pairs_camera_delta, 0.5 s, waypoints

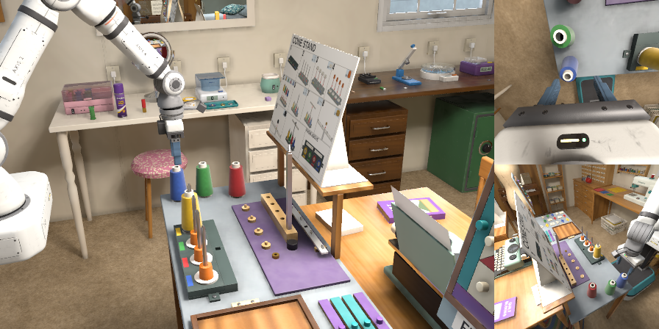R -212 -25 1411, 3 92 38, 25 36 -90, 66. Camera 671, -3 -92 -39

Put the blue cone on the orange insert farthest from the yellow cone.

position x=-4 y=+11 z=+26 rotation rx=+0.1 ry=-0.1 rz=+0.3
